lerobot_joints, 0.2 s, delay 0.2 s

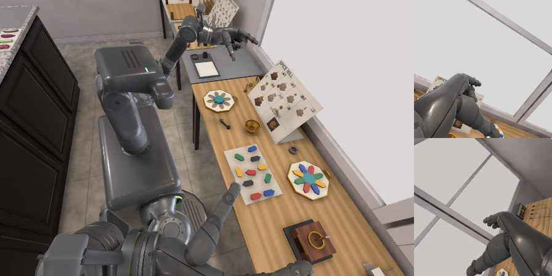R joints 82 131 21 144 110 -82 153, 141 -296 1437, 97 26 3, 26 -97 -2, 96, tips 15 -12 123, 21 106 124, 4 106 125, -13 107 122, -28 104 102. L joints 49 59 1 119 80 -65 78, 449 252 1325, 36 -87 -33, -93 -31 -21, 72, tips 15 12 123, 15 -106 124, 6 -44 74, -10 -40 66, -21 -39 60. Torso joints 321. Base. Camera 41 -303 1695, 27 51 -82, 92 -38 6
{"right_j1.pos": 81.9, "right_j2.pos": 131.0, "right_j3.pos": 21.0, "right_j4.pos": 143.6, "right_j5.pos": 110.0, "right_j6.pos": -81.8, "right_j7.pos": 152.5, "right_grip.pos": 100, "right_thumb_x.pos": 14.9, "right_thumb_y.pos": -12.0, "right_thumb_z.pos": 123.1, "right_index_x.pos": 21.1, "right_index_y.pos": 105.6, "right_index_z.pos": 124.2, "right_middle_x.pos": 3.9, "right_middle_y.pos": 106.3, "right_middle_z.pos": 125.3, "right_ring_x.pos": -12.5, "right_ring_y.pos": 106.7, "right_ring_z.pos": 121.6, "right_little_x.pos": -28.2, "right_little_y.pos": 104.4, "right_little_z.pos": 102.2, "left_j1.pos": 49.2, "left_j2.pos": 58.6, "left_j3.pos": 1.2, "left_j4.pos": 119.2, "left_j5.pos": 79.6, "left_j6.pos": -65.2, "left_j7.pos": 78.1, "left_grip.pos": 75, "left_thumb_x.pos": 15.1, "left_thumb_y.pos": 12.3, "left_thumb_z.pos": 123.0, "left_index_x.pos": 15.3, "left_index_y.pos": -105.5, "left_index_z.pos": 123.8, "left_middle_x.pos": 6.0, "left_middle_y.pos": -43.6, "left_middle_z.pos": 74.3, "left_ring_x.pos": -10.0, "left_ring_y.pos": -40.2, "left_ring_z.pos": 66.5, "left_little_x.pos": -21.0, "left_little_y.pos": -39.3, "left_little_z.pos": 59.7, "t1.pos": 320.5, "forward.pos": 0.0, "left.pos": 0.0, "turn_left.pos": 0.0}

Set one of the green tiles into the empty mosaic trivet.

{"right_j1.pos": 81.9, "right_j2.pos": 131.0, "right_j3.pos": 21.0, "right_j4.pos": 143.6, "right_j5.pos": 109.9, "right_j6.pos": -81.8, "right_j7.pos": 152.5, "right_grip.pos": 100, "right_thumb_x.pos": 14.9, "right_thumb_y.pos": -12.0, "right_thumb_z.pos": 123.1, "right_index_x.pos": 21.1, "right_index_y.pos": 105.6, "right_index_z.pos": 124.3, "right_middle_x.pos": 3.9, "right_middle_y.pos": 106.3, "right_middle_z.pos": 125.3, "right_ring_x.pos": -12.6, "right_ring_y.pos": 106.7, "right_ring_z.pos": 121.6, "right_little_x.pos": -28.2, "right_little_y.pos": 104.3, "right_little_z.pos": 102.2, "left_j1.pos": 50.2, "left_j2.pos": 48.4, "left_j3.pos": -9.7, "left_j4.pos": 113.6, "left_j5.pos": 68.4, "left_j6.pos": -68.2, "left_j7.pos": 66.9, "left_grip.pos": 75, "left_thumb_x.pos": 15.0, "left_thumb_y.pos": 11.9, "left_thumb_z.pos": 123.1, "left_index_x.pos": 15.6, "left_index_y.pos": -105.6, "left_index_z.pos": 124.2, "left_middle_x.pos": 6.0, "left_middle_y.pos": -43.6, "left_middle_z.pos": 74.2, "left_ring_x.pos": -10.1, "left_ring_y.pos": -40.4, "left_ring_z.pos": 66.3, "left_little_x.pos": -21.6, "left_little_y.pos": -39.3, "left_little_z.pos": 59.5, "t1.pos": 320.4, "forward.pos": 0.1, "left.pos": 0.1, "turn_left.pos": 0.0}
